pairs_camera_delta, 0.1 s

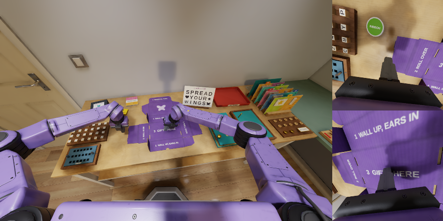R -4 128 787, -38 60 71, 92 14 38, 0. L -277 125 713, -9 61 79, 98 -6 16, 0. Base. Head 0 50. Camera 1501, 0 -64 -77

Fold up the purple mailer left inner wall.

R: position x=+0 y=+5 z=+5 rotation rx=-0.3 ry=+0.0 rz=-0.2 grip=+1 | L: position x=+0 y=-1 z=+2 rotation rx=-0.3 ry=-0.1 rz=+0.1 grip=+1 | base forward=+0 left=+0 turn_left=+0.0 | head pan=-0.1 tilt=+0.0
